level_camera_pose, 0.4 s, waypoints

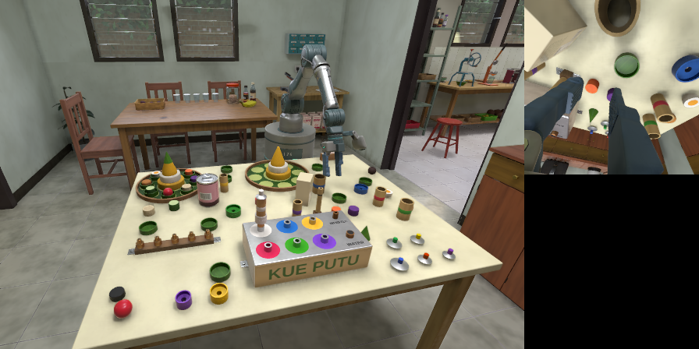R 347 547 1107, 11 94 -32, 95 0 31, 45. Base. Camera 694, 1 45 89, 100 -1 0
R587637527511594468595500531045 B500500500

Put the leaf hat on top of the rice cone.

R598642487519578440597493522045
